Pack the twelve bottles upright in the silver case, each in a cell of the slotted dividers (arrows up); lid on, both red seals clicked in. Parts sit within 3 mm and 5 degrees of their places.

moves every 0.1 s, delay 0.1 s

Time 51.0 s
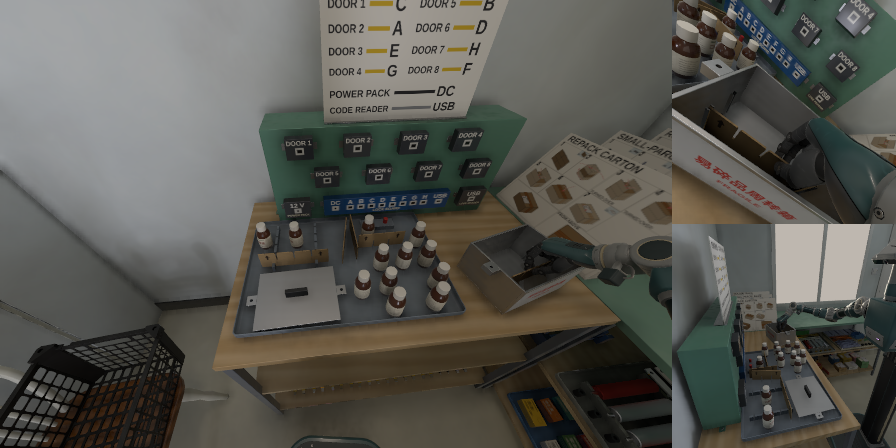C543 R634628342494599511460487591000t515540624i524554625m506553625r490543556l478542551e615593242

Rt500499500i500502500m500502500
Rt500498500i500502500m500502500
Rt500497500i500503500m500503500
Rt500496500i500505500m500506500r500498503l500499503
Rr500497504
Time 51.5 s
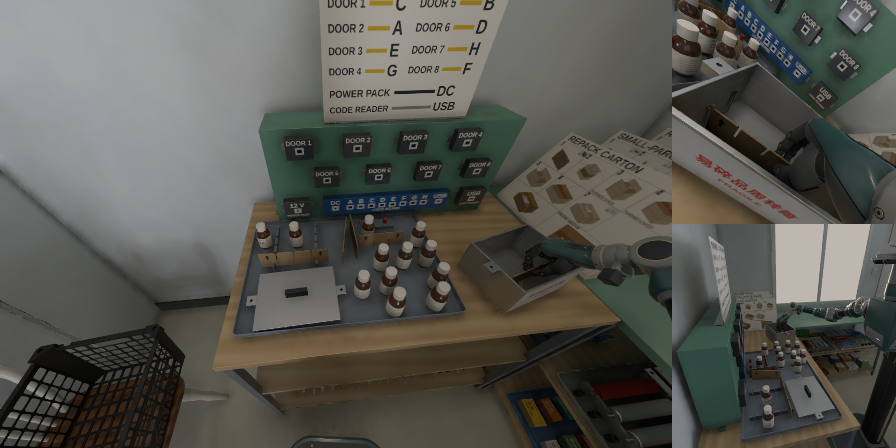C543 R634629341493599511460488591004t515537624i524557625m506556625r490543556l478542551e615593242

Rt500498500i500502500r500498506l501498506
R499498499l501499503
Rt500499500l500500503
Rr500500502l500500502
R498494499r500500502
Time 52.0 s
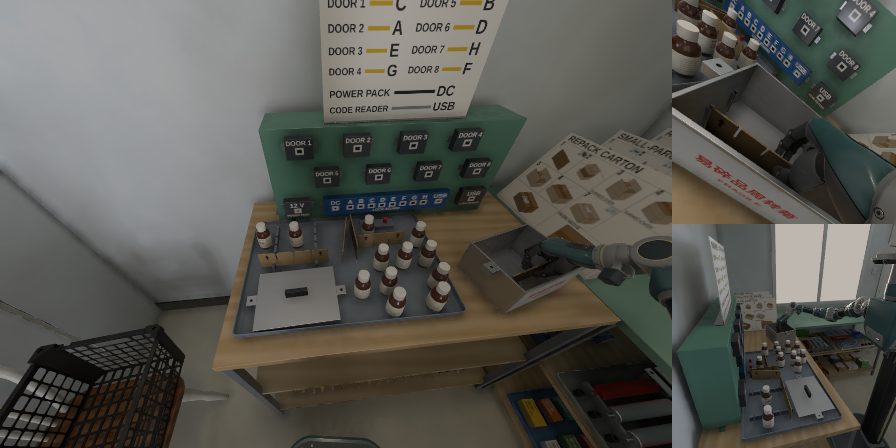C543 R634629341493599511460487591012t515534624i524560625m506561625r490540563l478540557e615593242

R498486499r500500502
R495474500500501500500r500500502l501500501
R489464500500502500500
R478462501500503499500
R465466502500503499500l500499501
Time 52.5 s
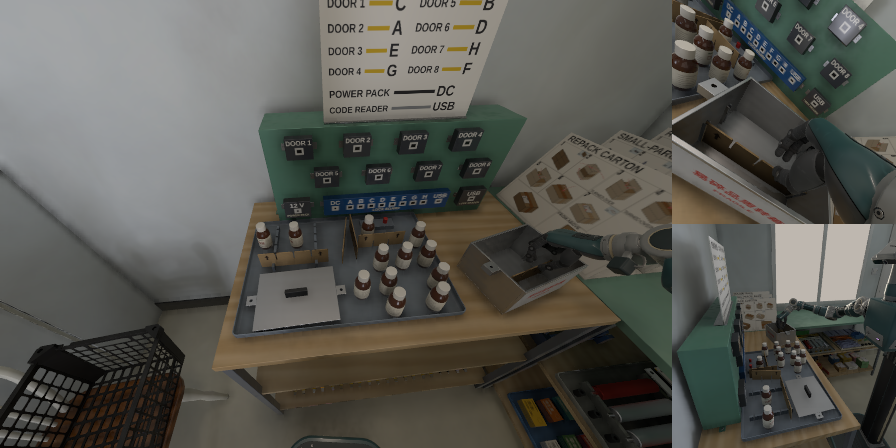C543 R631617342494599511462488592012t515533624i524560625m506561625r490540566l479540559e617588240

R456474503500503500500t500499501i500501501m500501500
R450483504499503500500e502495497
R447491504499503500500t500499500
R446495504500503500500
R445498504500503500500
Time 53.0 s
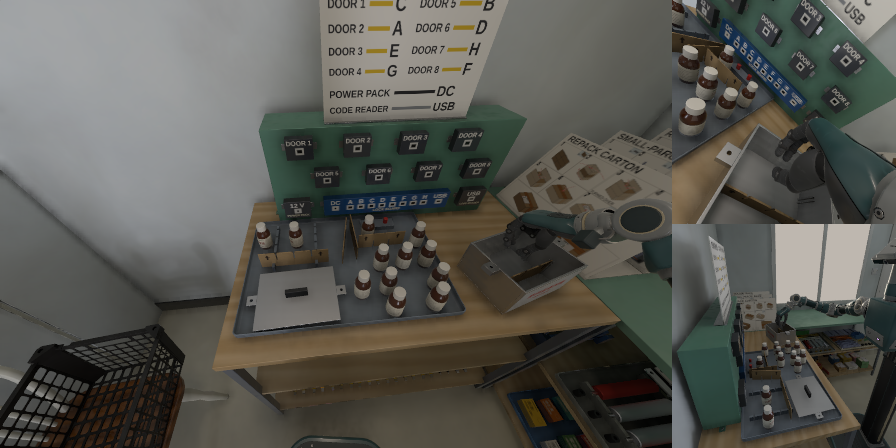C543 R606607344496599510468489594014t515532625i524561626m506562625r490540566l479539560e618586240

R445499504500502500500
R446499504500502500500
R446500504500503500500
R445500504500503500500
R445500504500502500500
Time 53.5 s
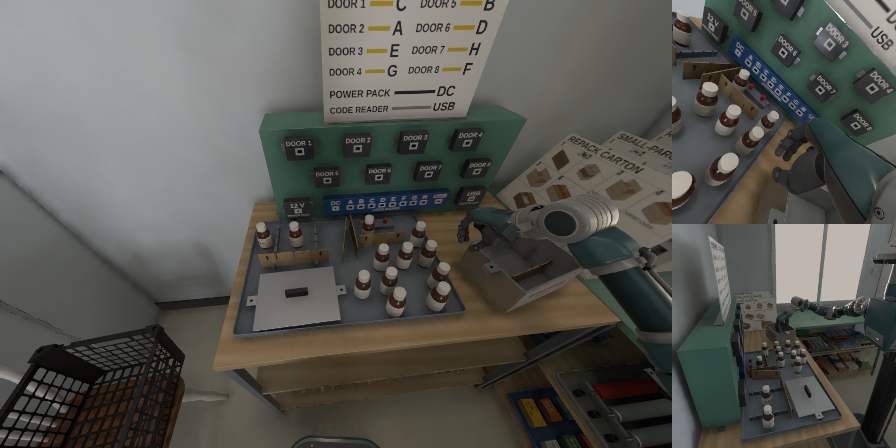C543 R577607347497599510472490596015t515532624i524561626m506562625r490540566l479539560e614593250

R445499504500502500500
R446499504499502500500
R446500504499502500500
R445500504500503500500
R445500504500503500500
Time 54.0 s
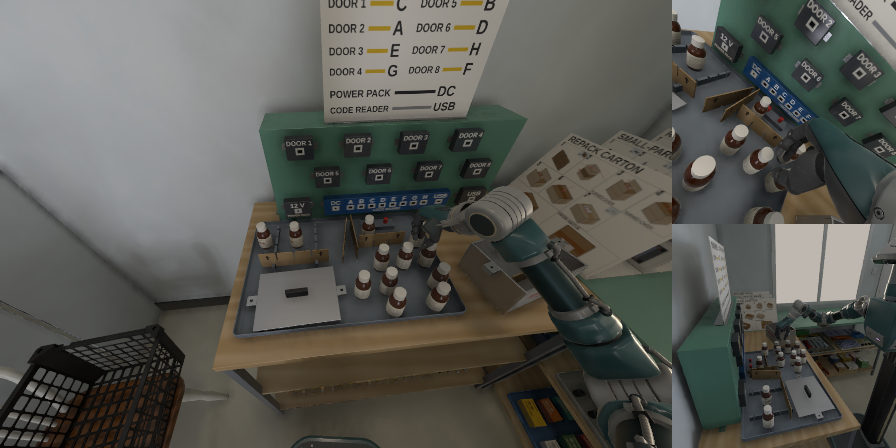C543 R548607349497600509477491597015t515532624i524561626m506562625r490540566l479539560e601601268

R445499503500502499500
R446499503500502499500
R446500504500502500500
R446500504500503500500
R445500504
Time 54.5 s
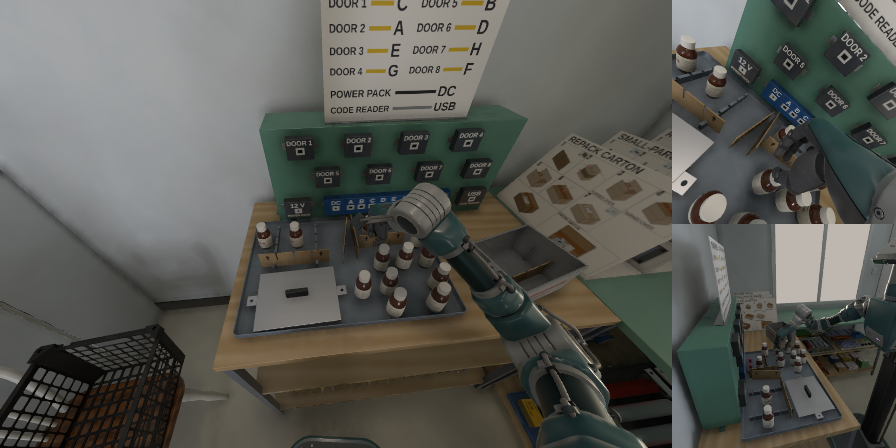C543 R519606352498600508481491598015t515532624i524561626m506562625r490540566l479539560e580606286

R445499504499502500500
R446500503499503499500
R446501503500503499500
R446501504500502500500e461490520
R449505504500502500500e473480521
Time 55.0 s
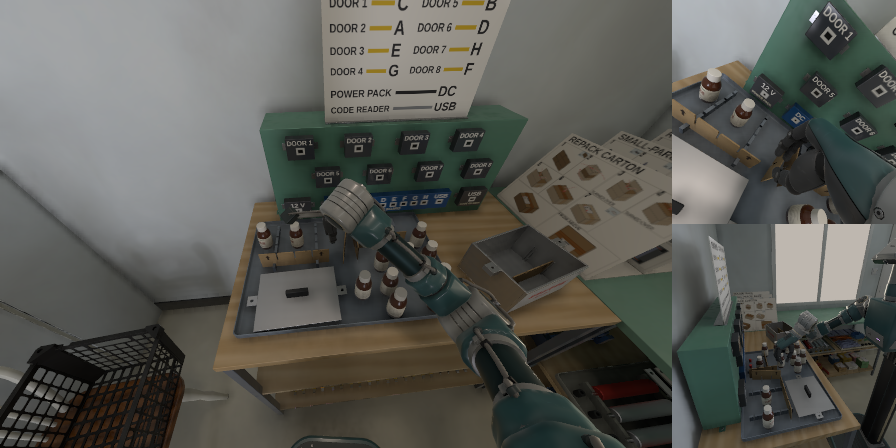C543 R490607354499600507486493599015t515532624i524561626m506562625r490540566l479539560e557604299

R456511503500503500500e477481516
R468515502e481493507
R482515500501501500500e488502500
R493511499501501500500
R497506499
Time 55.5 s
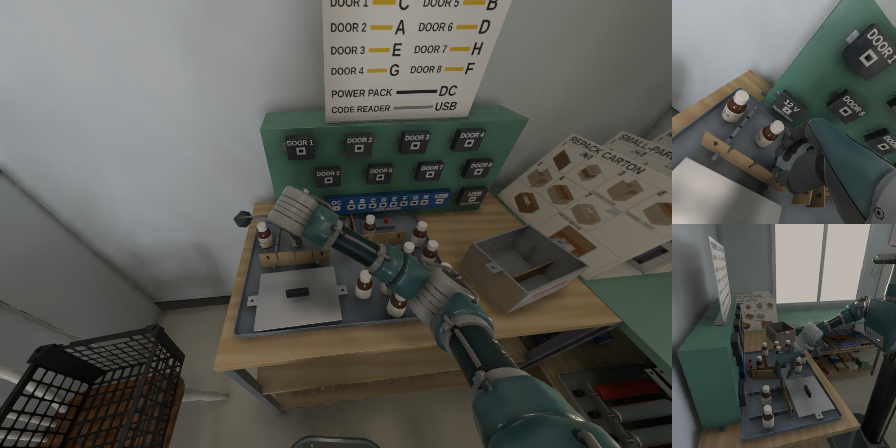C543 R473613356500600507490493599015t515532624i524561626m506562625r490540566l479539560e549600302

hold
R499501499
hold
hold
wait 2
R500508499
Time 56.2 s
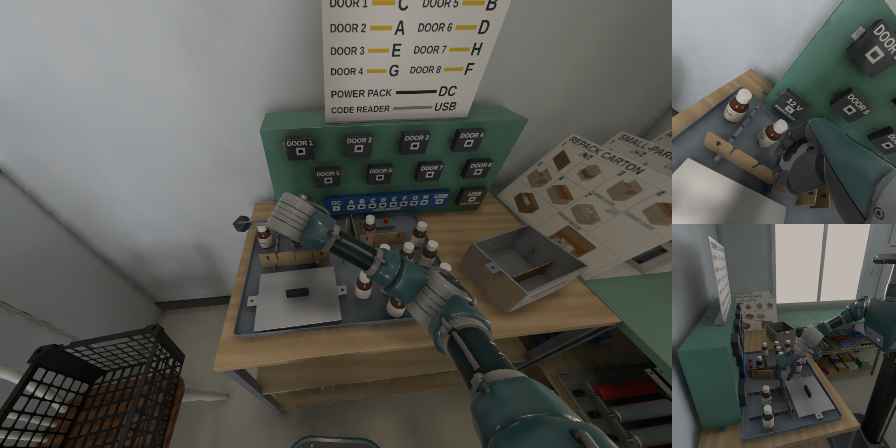C543 R472614356499600507490493599015t515532624i524561626m506562625r490540566l479539560e548600302

R500517500
R500522500
R499522500t500503500i500496500m500497500
R499520499t500505500i500494500m500495500
R499516498t500505500i500493500m500495500
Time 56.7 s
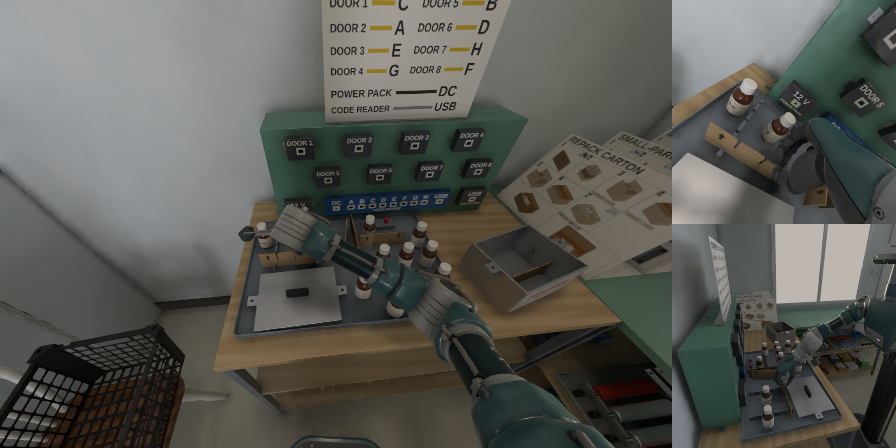C543 R472624356500600507490493599011t515533624i524559626m506560626r490540566l479539560e550605299

R499509499500500500500t500505500i500493500m500494500
Rt500504500i500494499m500494500
R499500499t500505500m500495500
Rt501505498i499495498m500498498
Rt502514494i498492497m499496496r500501498l501501498
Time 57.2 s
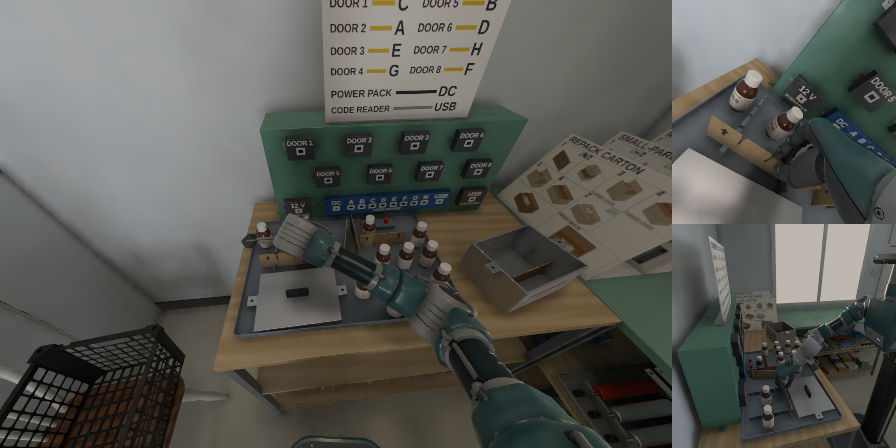C543 R472627356499600507490493599000t515538625i524552626m507553626r490540566l479539560e550606298

Rt503522490i496488495m499492494r500500497
R499498499t502522490i496487495m499491495r500500497l501500497
R499491499t502521491r500500497l500500497
R499482499r500500497
R499471499r500500497l500500498e498486510
